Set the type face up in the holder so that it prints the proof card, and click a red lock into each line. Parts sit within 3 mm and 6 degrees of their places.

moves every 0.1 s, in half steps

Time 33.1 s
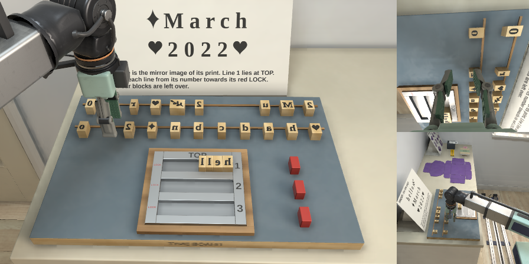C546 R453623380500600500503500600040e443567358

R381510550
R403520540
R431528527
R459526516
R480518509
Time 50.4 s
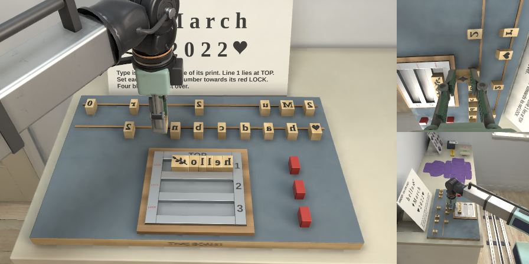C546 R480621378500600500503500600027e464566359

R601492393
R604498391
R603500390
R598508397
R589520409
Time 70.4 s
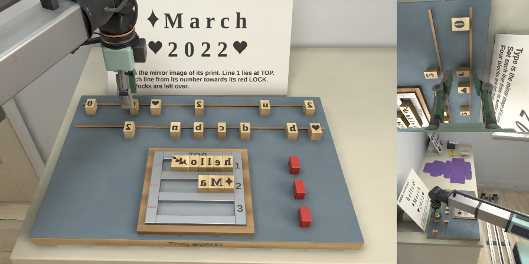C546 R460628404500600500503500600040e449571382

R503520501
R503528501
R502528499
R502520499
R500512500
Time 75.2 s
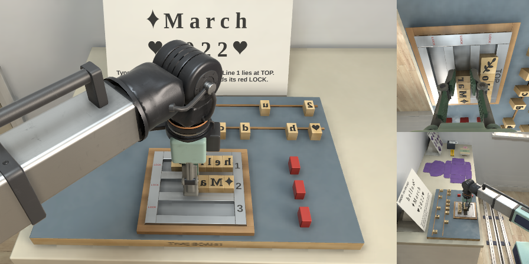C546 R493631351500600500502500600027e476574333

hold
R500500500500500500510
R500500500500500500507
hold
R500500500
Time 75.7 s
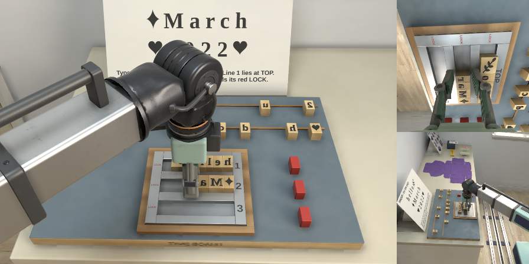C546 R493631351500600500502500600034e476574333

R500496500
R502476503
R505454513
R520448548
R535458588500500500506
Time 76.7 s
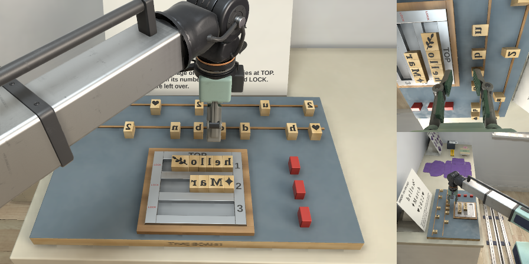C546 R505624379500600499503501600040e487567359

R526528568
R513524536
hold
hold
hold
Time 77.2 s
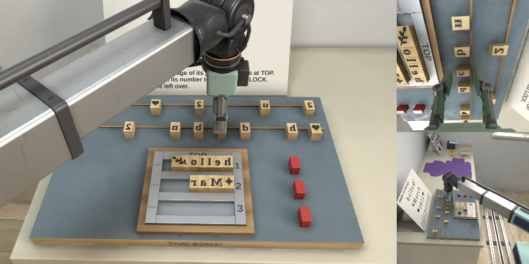C546 R507627385500600500503500600040e490571367

hold
R500512500
R500522500
R500528500
R500528500
R500520500
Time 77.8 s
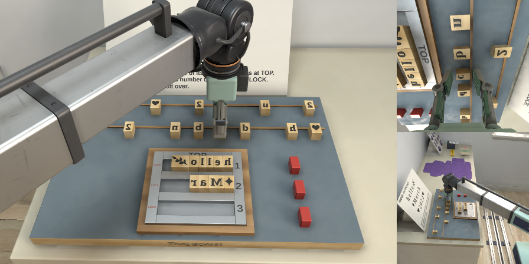C546 R507631386500600500502500600040e490574367

hold
R502506499
hold
R500502500500500500496
hold
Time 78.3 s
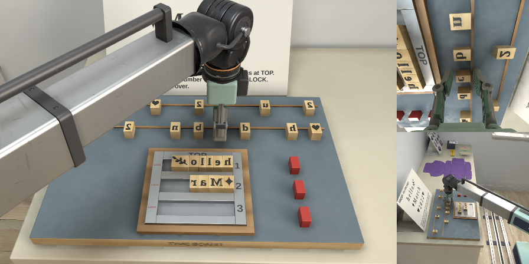C546 R507633385500600500502500600039e491575367

hold
R500500500
R500500500500500500482
hold
hold
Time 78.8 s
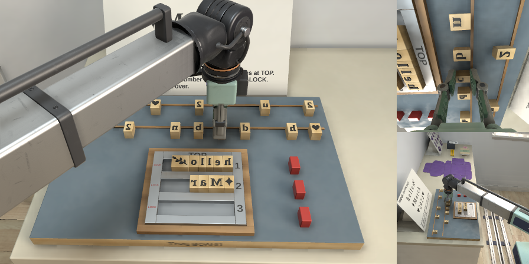C546 R507633385500600500502500600027e490575367

hold
R500488500
R500464500
R491442484
R476430456
R457438423
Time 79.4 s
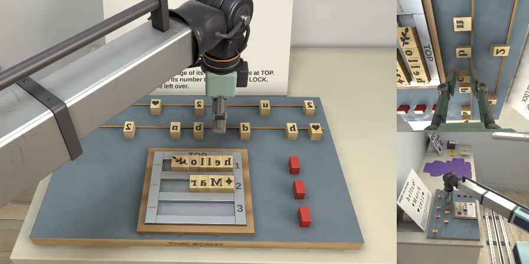C546 R506626384500600500502500600027e489569365

R440458396
R430478379
R423492371
R428506375
R436520387
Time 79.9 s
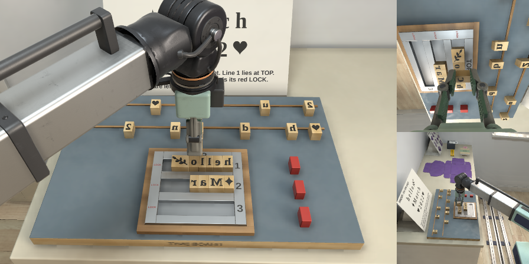C546 R494621362500600500502500600027e477565344

R454534414
R474542446
R488538475
R497526490
hold
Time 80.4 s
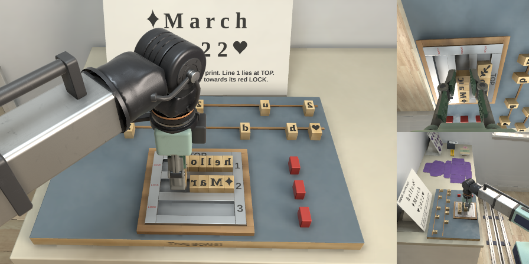C546 R488627351500600500502500600027e471571333

hold
R500502500
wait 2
R501502502
R503506501
R503512501
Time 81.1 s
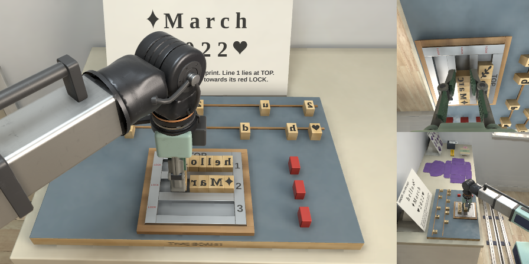C546 R488628351500600500502500600027e471571333

R504514500
R504516500
R504514500
R506510499
R507506501
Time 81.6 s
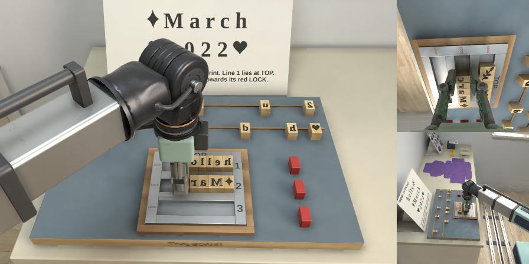C546 R489631351500600500502500600027e471574333

hold
R504502500
hold
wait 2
R502500499500500500510
R500500500500500500507
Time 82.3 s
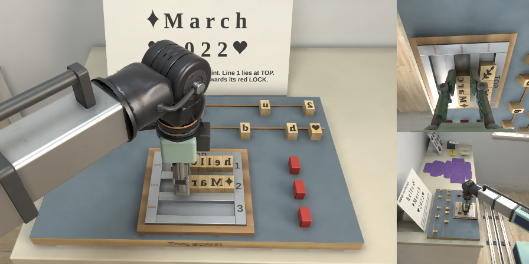C546 R490631351500600500502500600027e472574333

hold
hold
R500498500
R501480502
R507462505
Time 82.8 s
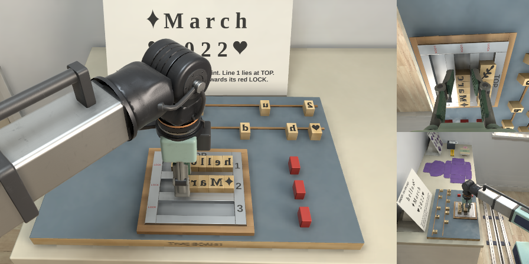C546 R490630351500600500502500600034e472574333

R532452521
R564454540500500500506
R594468557
R610482569
R617492574
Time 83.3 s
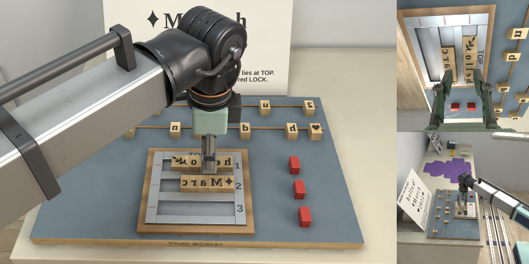C546 R503623359500600500502500600040e483567341

R621498577
R621500577
R623502576
R623502576
R620502575
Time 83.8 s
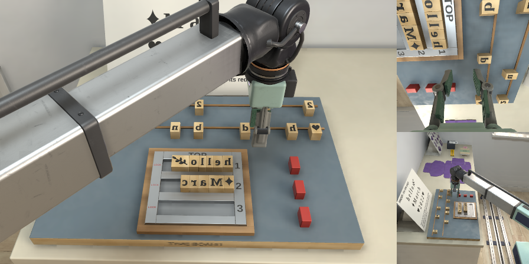C546 R526623374500600500502500600040e506567356

R610508569
R596514561
R571522545
R546526529
R525522516
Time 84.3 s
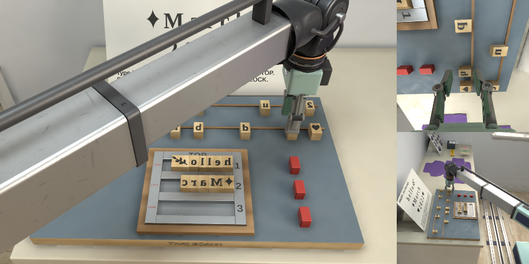C546 R542626384500600500502500600040e523569367

hold
hold
hold
hold
R500512500
R500522500
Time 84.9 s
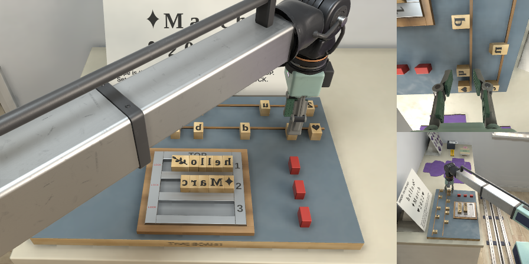C546 R543628385500600500502500600040e524571368

R500528500
R500526500
R500520500
hold
hold
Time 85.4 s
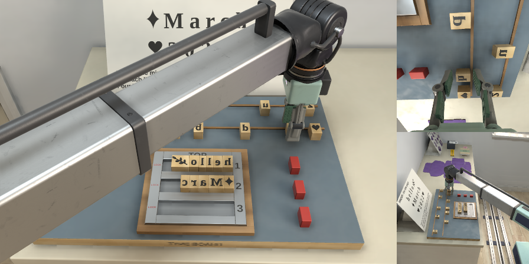C546 R543632385500600500502500600040e524575368

hold
R500502500500500500496
hold
hold
hold
R500500500500500500482
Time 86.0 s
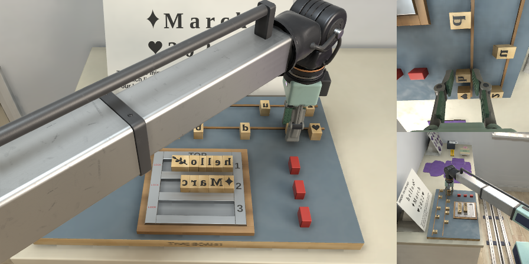C546 R543633385500600500502500600036e524575368

hold
hold
hold
R500488500
R500468500
R489446492
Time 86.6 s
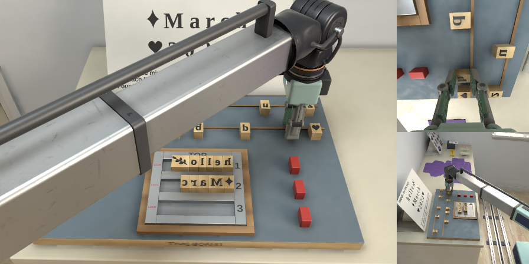C546 R543631385500600500502500600027e524574368

R466430480
R434436464
R407456449
R387476437
R378492433
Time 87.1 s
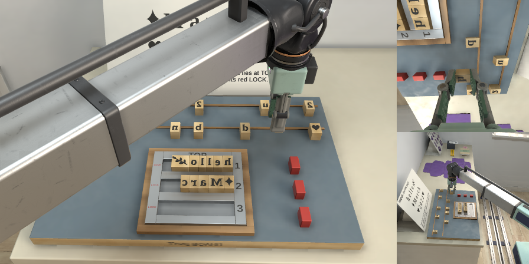C546 R531621378500600500502500600027e513565361

R374498431
R374500431
R376500430
R376500430
R373500429
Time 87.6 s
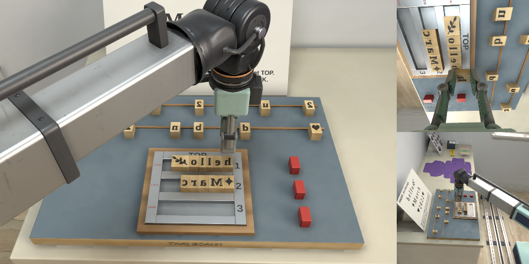C546 R507621365500600500502500600027e489565347

R373500429
R382508433
R401522441
R428534458
R459542475
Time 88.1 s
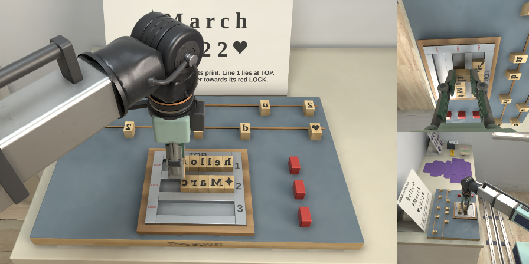C546 R486623353500600500502500600027e469567334

R482536487
R495524496
hold
hold
R500502500
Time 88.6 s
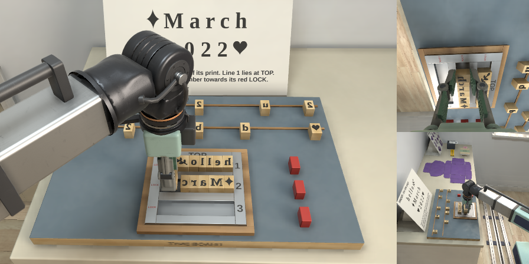C546 R484628351500600500502500600027e467571333

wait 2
R500502500
R502508499
R504512500
R504514500
R504514500
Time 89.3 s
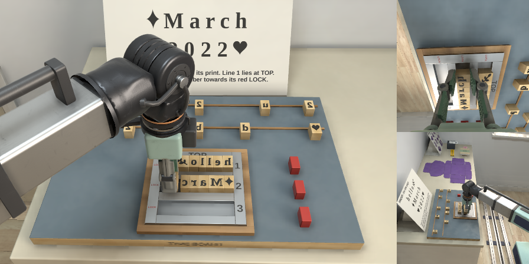C546 R484629351500600500502500600027e467572333

R504514500
R506510499
R507508501
hold
R504502500
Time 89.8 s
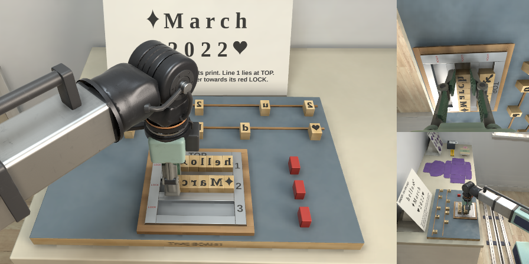C546 R485631351500600500502500600027e468574333

hold
hold
R500500500500500500510
R500500500500500500507
hold
hold
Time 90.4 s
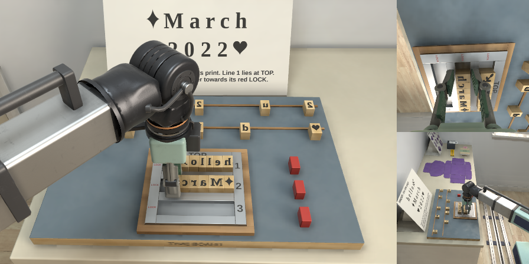C546 R486631351500600500502500600034e469574333

R501488502
R501468502
R522454511
R553452525
R591464543500500500506
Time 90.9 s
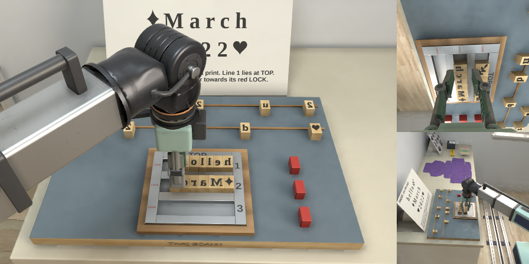C546 R490625353500600500502500600034e471569334

R615478555
R627488559
R631496562
R632500564
R632500564
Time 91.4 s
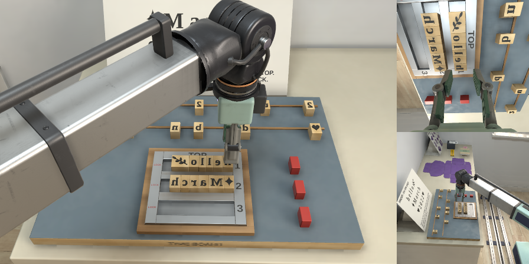C546 R513623365499600500502500600040e493567346

R634500563
R634500563
R635500564
R635500564
R628504561
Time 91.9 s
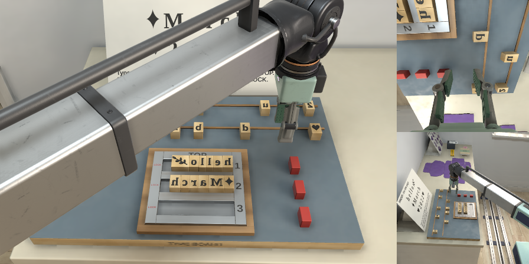C546 R539623377499600500502500600040e518567359

R618510555
R594518546
R566526532
R539526517
R518518508
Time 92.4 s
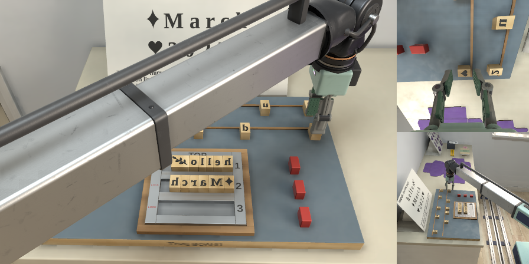C546 R554627384499600500502500600040e535570368

R508510502
hold
hold
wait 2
R500510500
R501520502
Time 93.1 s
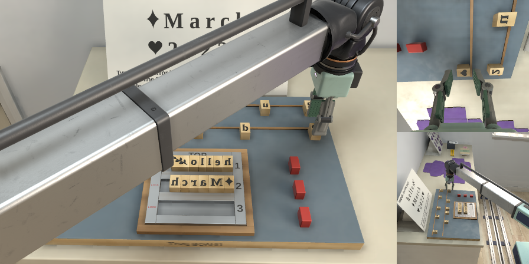C546 R555628384500600500502500600040e535571368

R501528502
R501528502
R500520500
R500512500
R500506500
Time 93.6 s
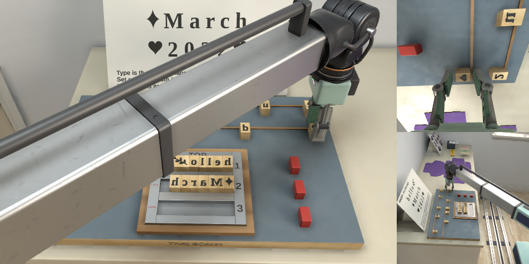C546 R555632384500600500502500600040e536575368

R500502500500500500496
hold
R500500500
hold
R500500500500500500482
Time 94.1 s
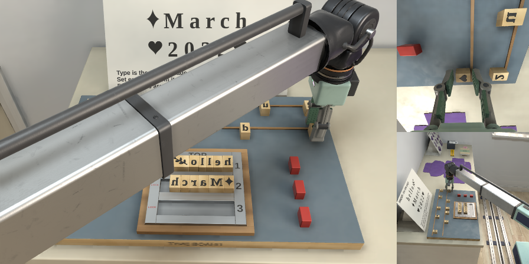C546 R555633384500600500502500600036e536575368

hold
hold
hold
R500496500
R500476500
R495452496
